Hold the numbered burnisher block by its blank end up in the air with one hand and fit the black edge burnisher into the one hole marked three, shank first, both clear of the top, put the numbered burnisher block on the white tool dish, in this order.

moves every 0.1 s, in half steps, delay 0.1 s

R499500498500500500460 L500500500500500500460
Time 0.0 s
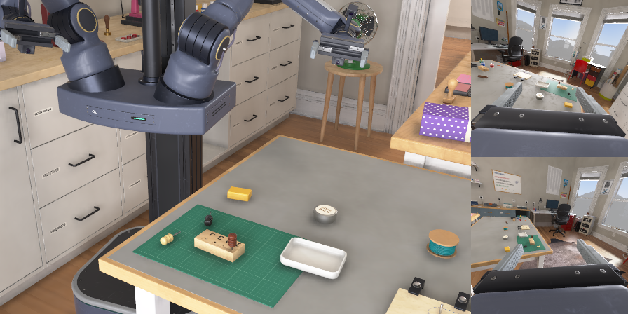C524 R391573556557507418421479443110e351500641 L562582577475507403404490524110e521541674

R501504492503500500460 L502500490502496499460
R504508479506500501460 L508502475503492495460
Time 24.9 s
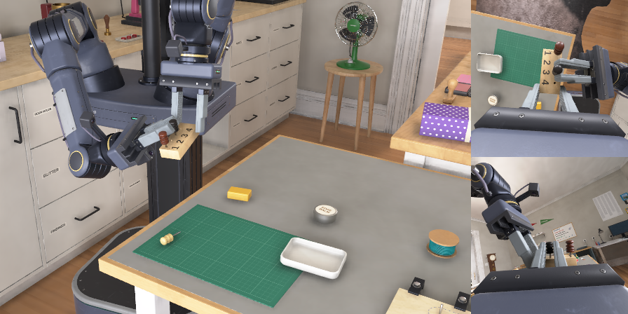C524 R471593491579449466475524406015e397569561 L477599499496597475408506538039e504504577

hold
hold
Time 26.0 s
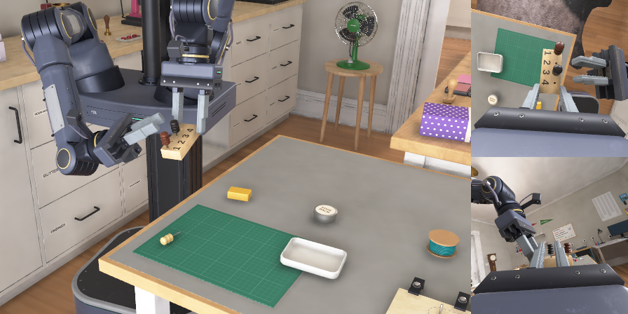C524 R463592493579449466475524406020e392564560 L478600498496597475407506536039e504504577

R444488514 L541524477500466497500
R460490511 L544528475499462496500
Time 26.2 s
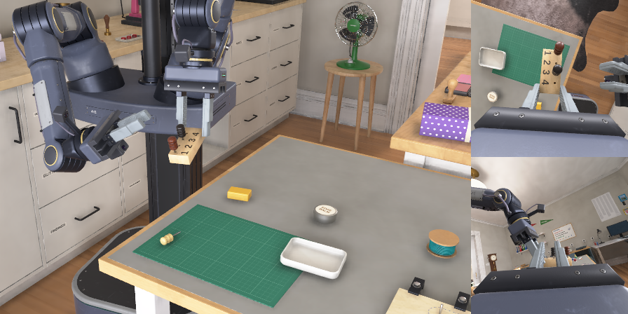C524 R456591495579449466475524406020e388561561 L481602496499597475404506527039e503504575

R478492508499500498525 L547528472497460497500
R491496505 L544528472497460497500
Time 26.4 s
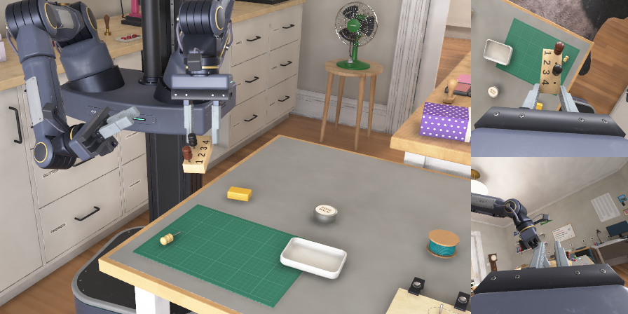C524 R451590495579449466475524406020e385559561 L486605493503597476401507514039e503506572

L546526474497460497500
L546526474496460495500
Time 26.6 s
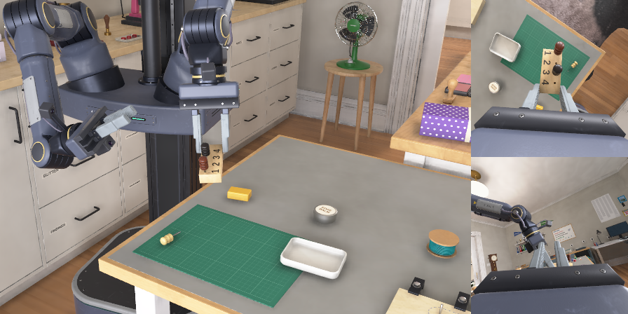C524 R450590496579449466475524406020e384559561 L491608490508597476400508500039e502507568

L546526474493460495500
L546526474493460495500
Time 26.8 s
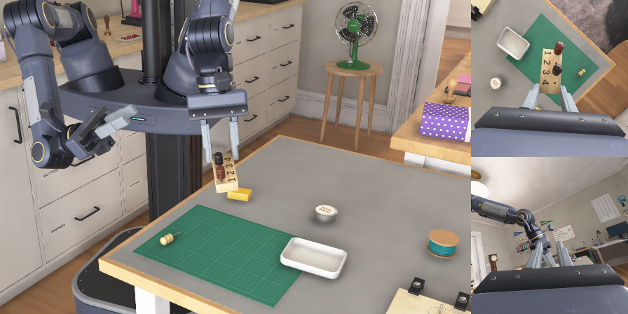C524 R450590496579449466475524406035e384559561 L496611487512596476401509485039e501509565

L546528474492460496500e477524462
L546528474492462496500
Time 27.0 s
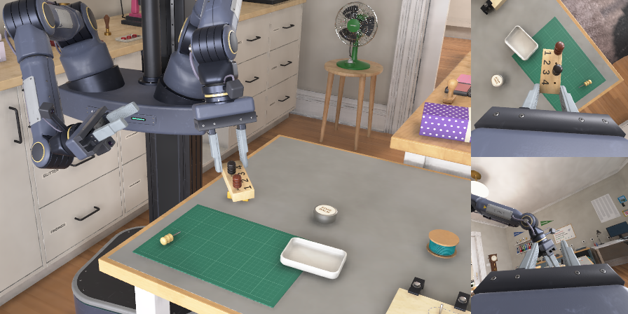C524 R450590496579449466475524406045e384559561 L501614484517596476405510471039e499511561

L546526474492462496500
L546526474492460496500e494532461
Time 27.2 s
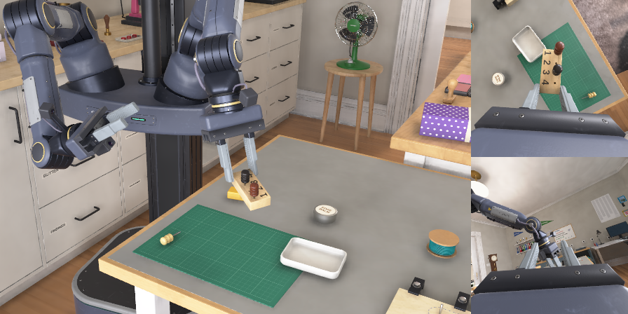C524 R450590496579449466475524406045e384559561 L505617481522595477410510458039e497514558

L546526474489460496500e498534463
L544526472488462494500
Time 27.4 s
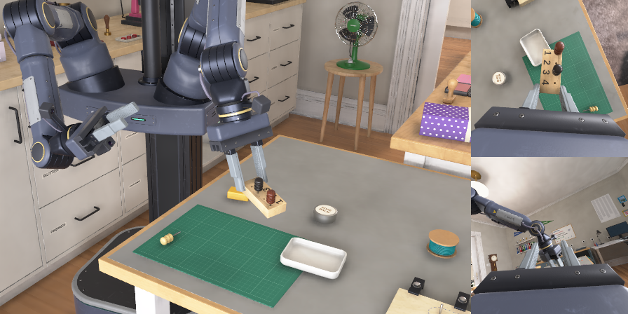C524 R450590496579449466475524406045e384559561 L510620478526594478417510445039e496517554

L546526474488462494500
L546526474486462496500
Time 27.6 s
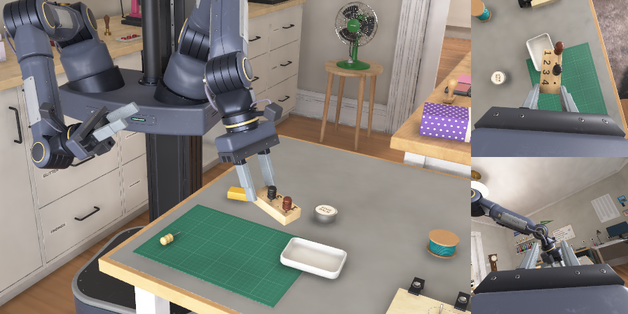C524 R450590496579449466475524406045e384559561 L515623475530593478425509434039e496520550

L546528474486462496500e500542464
L546530474486464496500e504546463
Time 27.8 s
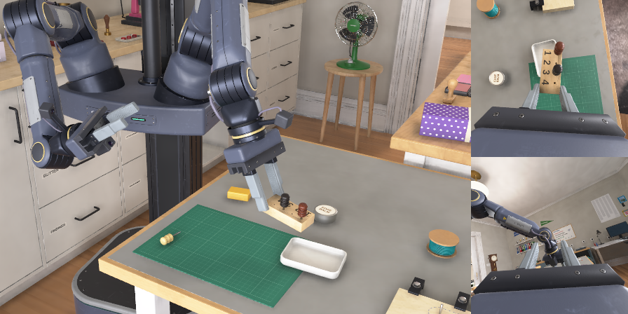C524 R450590496579449466475524406045e384559561 L520626472535591478435507424039e494524547

L542538476486466496500
L535544480486472496500
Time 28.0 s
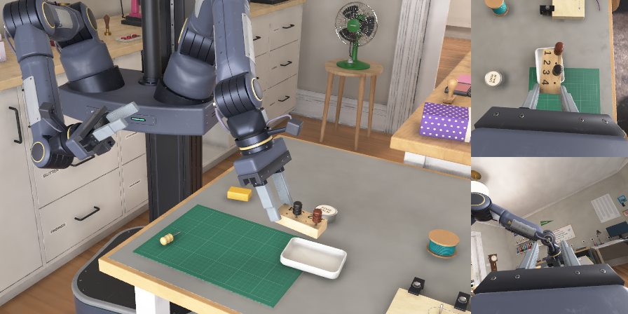C524 R450590496579449466475524406045e384559561 L525630469539590479446504416039e495528543

L523544487490480498500
L512536496
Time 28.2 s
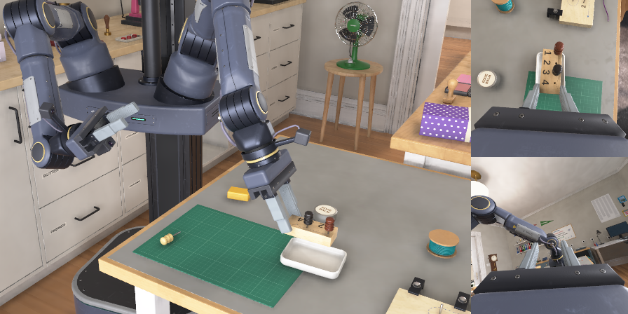C524 R450590496579449466475524406045e384559561 L528634467542588480455500410039e494533540

L503520500
L500506503499500498500
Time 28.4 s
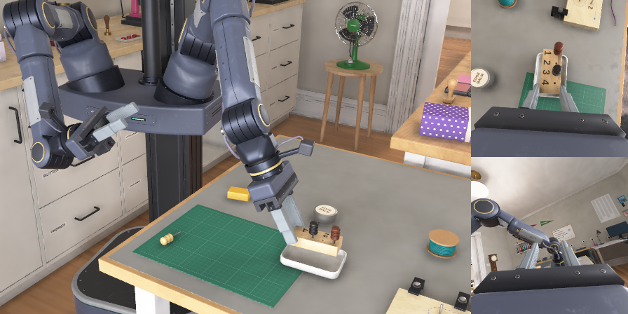C524 R450590496579449466475524406045e384559561 L530639466543588480460499409039e494537537

hold
hold
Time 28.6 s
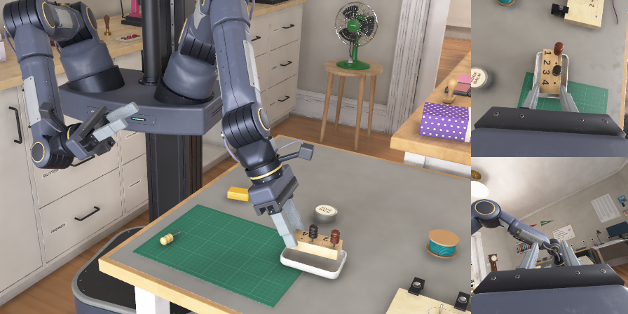C524 R450590496579449466475524406045e384559561 L530640466543588480459499409039e494537537

hold
hold
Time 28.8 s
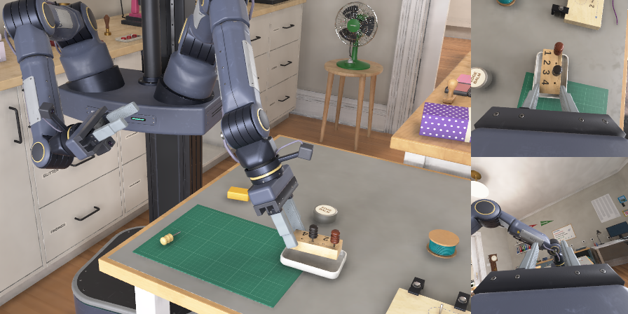C524 R450590496579449466475524406045e384559561 L530640466544588479460499409039e494537537

hold
L498500501
L498504501
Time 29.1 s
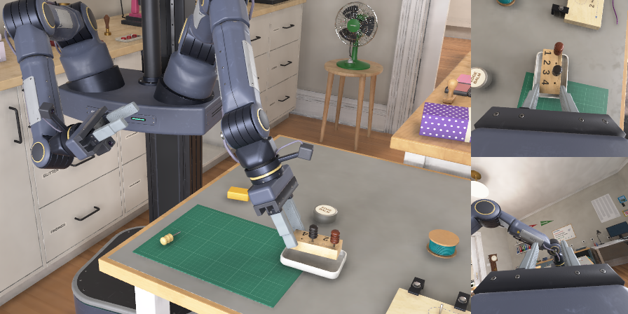C524 R450590496579449466475524406045e384559561 L530640466544588479460499409039e494537537

L500506500502502499500
L500504500
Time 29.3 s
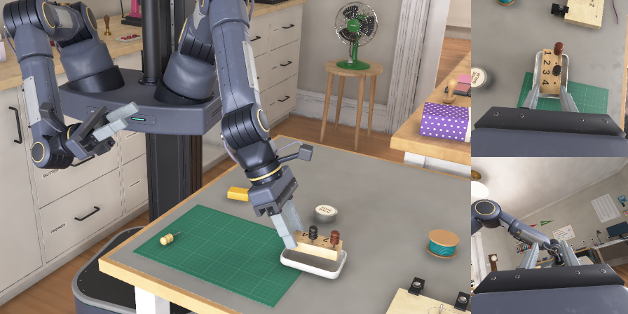C524 R450590496579449466475524406045e384559561 L530641466544588480460499409039e493538537

L500504500
L500504500
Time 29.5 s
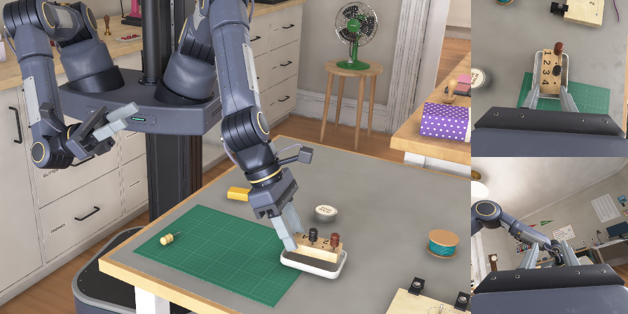C524 R450590496579449466475524406045e384559561 L530642465544588480459500409039e494539536

L501506502
L500508503
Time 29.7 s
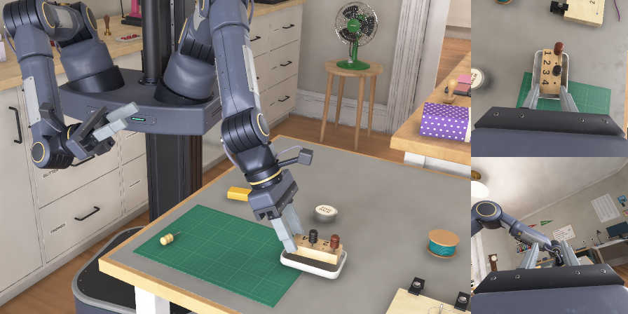C524 R450590496579449466475524406045e384559561 L530642465544588480459500409039e494539536

L500510503
L500510503
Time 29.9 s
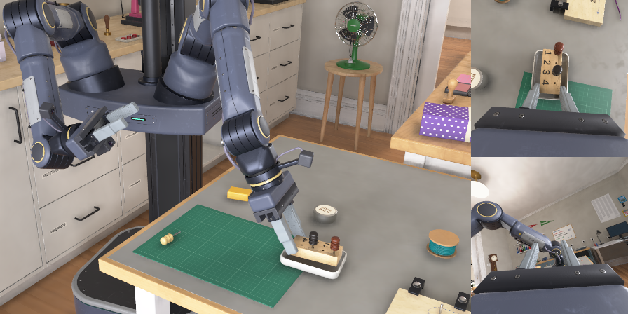C524 R450590496579449466475524406045e384559561 L530643465544588480459500409039e494540536

L500508503
L498504501
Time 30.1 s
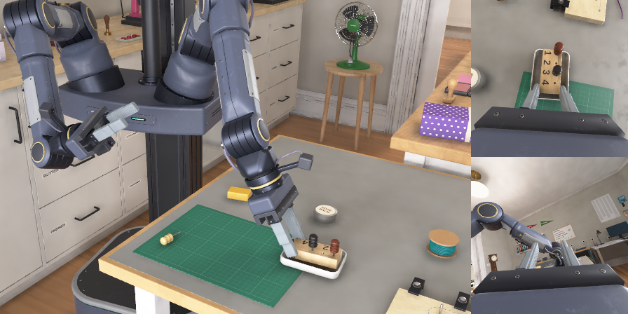C524 R450590496579449466475524406045e384559561 L530645465544588480459500409039e494541535

L498504501
L500504503
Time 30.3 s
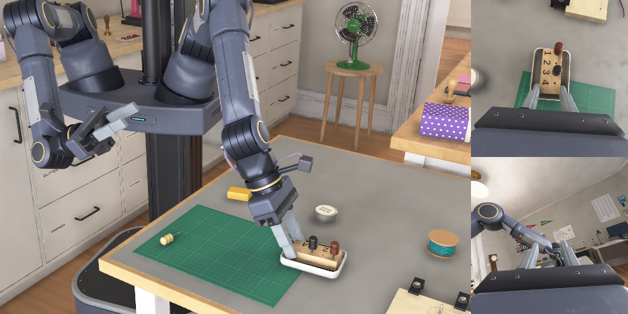C524 R450590496579449466475524406045e384559561 L530646465544588480459500409039e493542535

L500496503
hold
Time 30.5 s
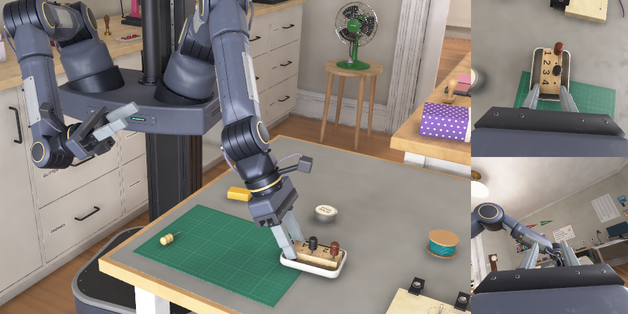C524 R450590496579449466475524406045e384559561 L530646465544588480459500409039e493542535

hold
hold
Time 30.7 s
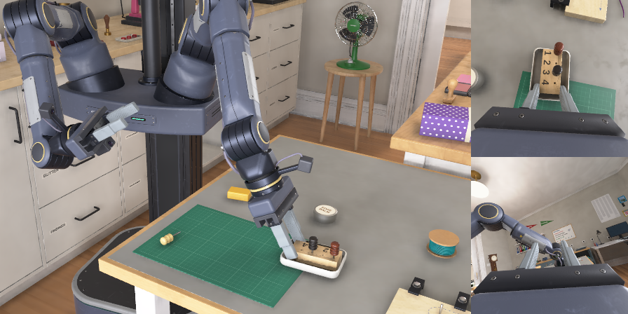C524 R450590496579449466475524406045e384559561 L531646465544588480459500409039e494542535

hold
hold
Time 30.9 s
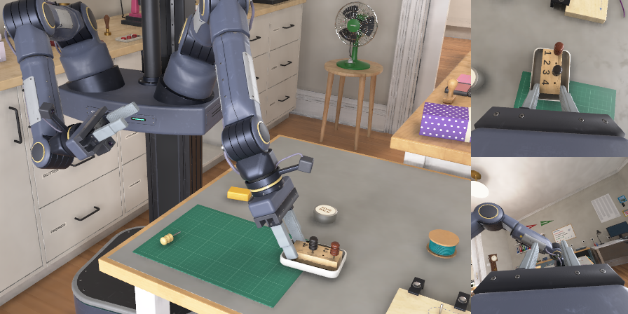C524 R450590496579449466475524406045e384559561 L531646465544588480459500409039e494542535

L497498503500500500510
L498498504500500500506
hold
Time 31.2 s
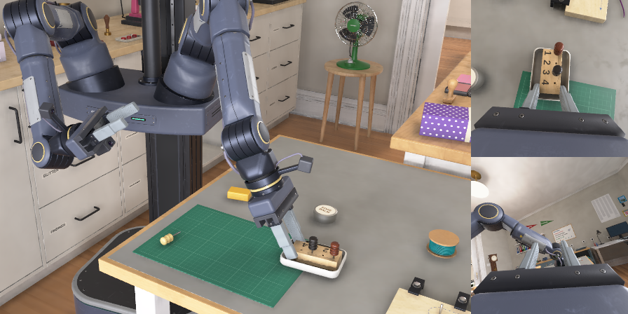C524 R450590496579449466475524406045e384559561 L530646465544588480459500409039e494542535

hold
hold
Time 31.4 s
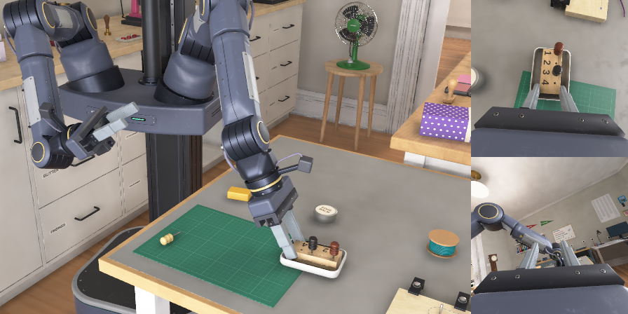C524 R450590496579449466475524406045e384559561 L530646465544588480459500409041e494542535

hold
hold
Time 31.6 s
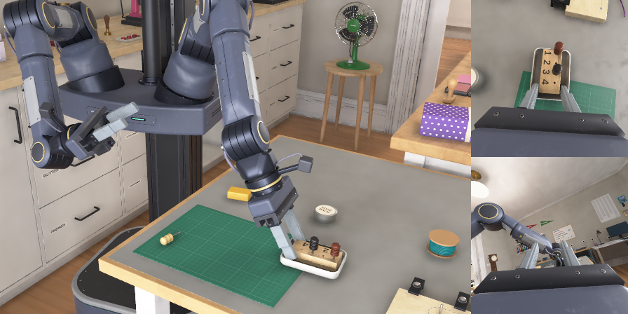C524 R450590496579449466475524406045e384559561 L530646465544588480459500409045e494542535

L498492501
L498486501
L498472501
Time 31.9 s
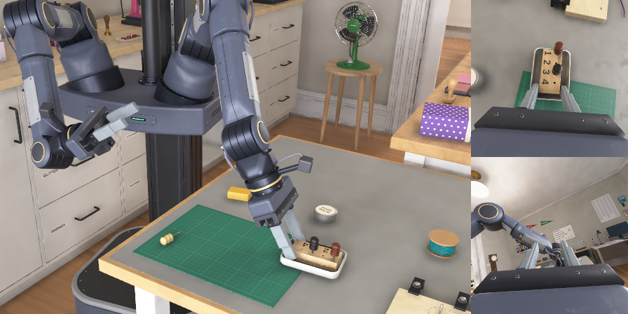C524 R450590496579449466475524406045e384559561 L530646465544588480459500409045e494541535

L497458503
L494434505
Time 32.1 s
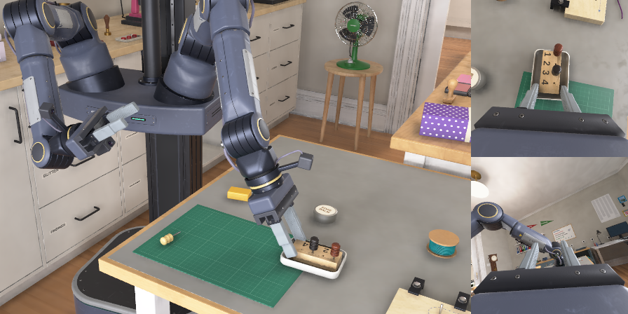C524 R450590496579449466475524406045e384559561 L530644465544588480459500409045e494540536

L488416507500500500525
L483410508
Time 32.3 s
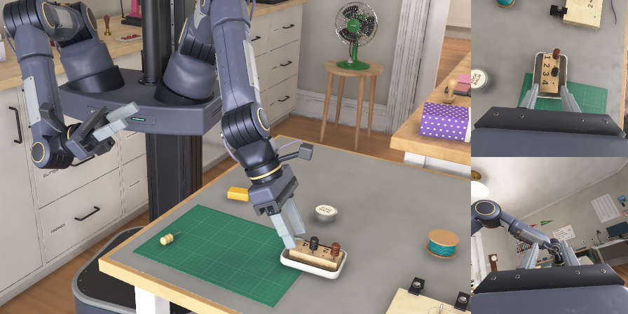C524 R450590496579449466475524406045e384559561 L530638465544588480459500409045e494536538

L482416509
L488438510
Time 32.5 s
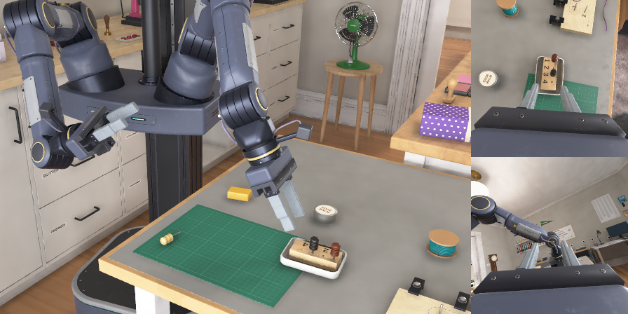C524 R450590496579449466475524406045e384559561 L528628466544588480459500409045e494530541

L492460506
L495480504
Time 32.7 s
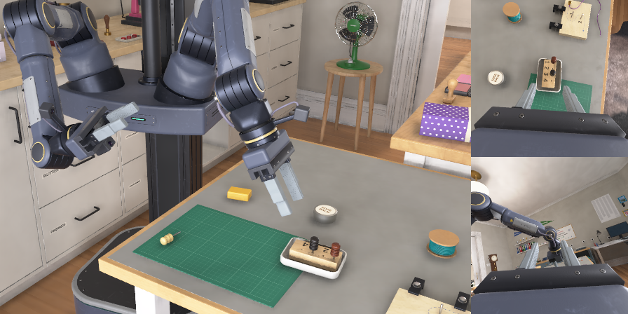C524 R450590496579449466475524406045e384559561 L527621467544588480459499409062e494527544

hold
hold
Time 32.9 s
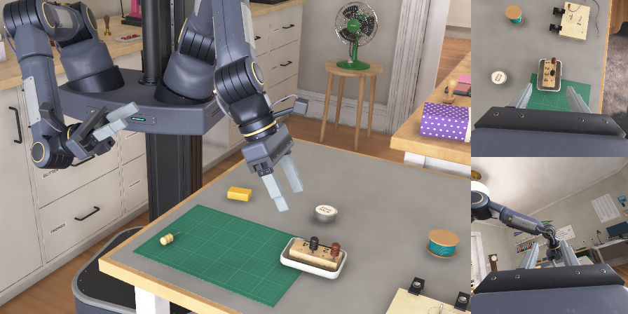C524 R450590496579449466475524406045e384559561 L527619467544588480459500409070e494526545

hold
hold
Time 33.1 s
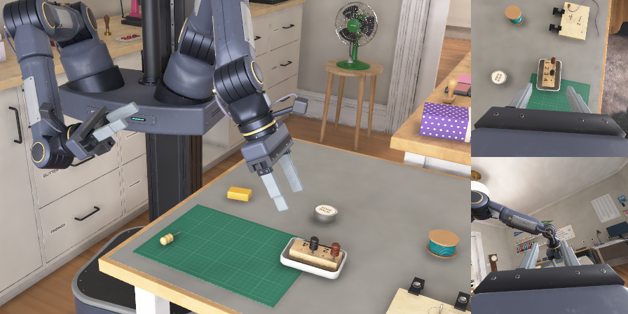C524 R450590496579449466475524406045e384559561 L526619467544588480459500409070e494525545

hold
hold
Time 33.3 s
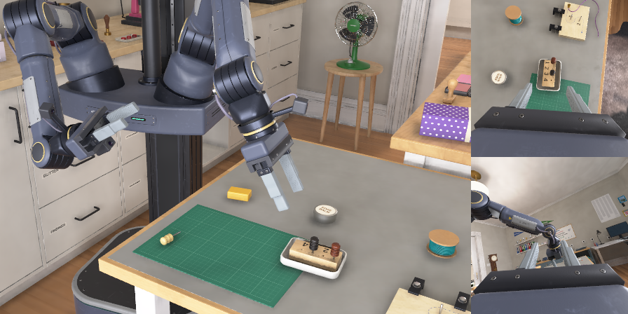C524 R450590496579449466475524406045e384559561 L527619467544588480459500409070e494525545

hold
hold
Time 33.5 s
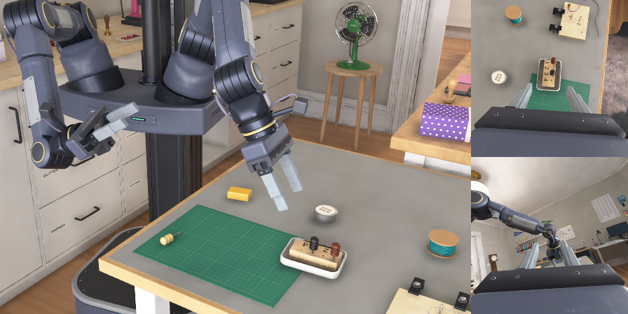C524 R450590496579449466475524406045e384559561 L527619467544588480459500409070e494525545

hold
hold
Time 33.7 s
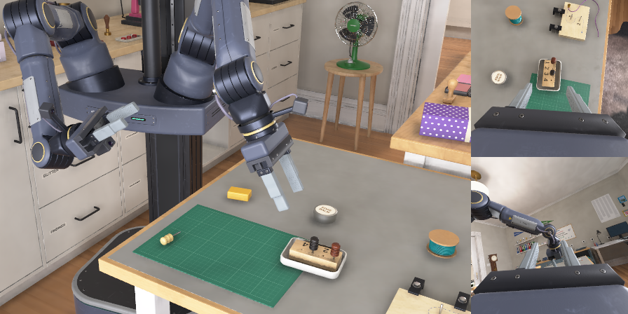C524 R450590496579449466475524406045e384559561 L527619467544588480459500409070e494526545

done
